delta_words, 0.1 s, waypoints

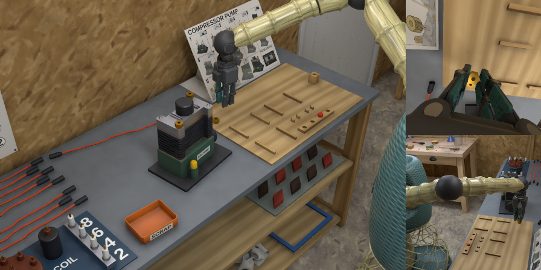R 70 1104 1623, 0 100 0, 58 0 -81, 22. Camera 1197, -1 62 79, 100 1 0

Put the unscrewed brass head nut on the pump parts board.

R right 7 down 29 away 9 cw 5 close 22
